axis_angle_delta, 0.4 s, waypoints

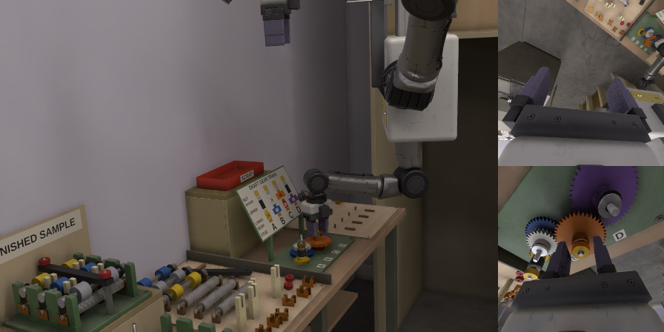R 307 -158 75, 0 0 -100, -70 -71 0, 40. L 327 461 729, 0 0 -100, 0 -100 0, 94. Base. Camera 173 1678 756, 18 -95 -23, -98 -17 -7

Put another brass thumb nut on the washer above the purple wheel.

right position: -0.2 -1.8 3.2; rotation: 0.08 -0.08 0.99 0.5
left position: 0.0 0.0 0.0
